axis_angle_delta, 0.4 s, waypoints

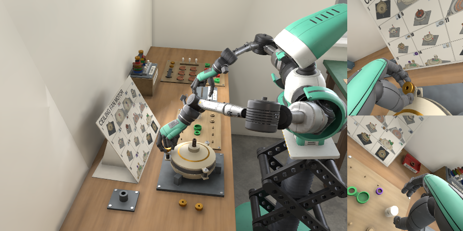R 442 -208 150, 0 1 -100, 100 1 0, 51, tips 15 14 124, 23 80 125, 6 80 125, -10 40 66, -22 39 60. L 566 185 103, 0 1 -100, -91 -41 -1, 19, tips 15 -30 124, 24 -65 126, 6 -62 125, -10 -40 59, -21 -39 54. Base. Camera 455 1283 926, 7 -85 -52, -99 -10 3

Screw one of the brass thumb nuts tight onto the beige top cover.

right position: 0.0 0.0 0.0; gripper: 5.1; thumb: 0.0 0.1 0.0; index: 0.0 0.0 0.0; middle: 0.0 -0.1 0.0; ring: 0.0 0.0 0.0; little: 0.0 0.0 0.0
left position: -0.1 0.0 -0.1; rotation: 0.00 0.02 -1.00 44.9; gripper: 0.4; thumb: 0.1 -1.7 -0.5; index: -0.2 1.1 -0.3; middle: 0.0 0.6 -0.3; ring: -0.1 -0.2 -0.2; little: 0.0 -0.1 -0.2
base: 0.0 0.0 0.0
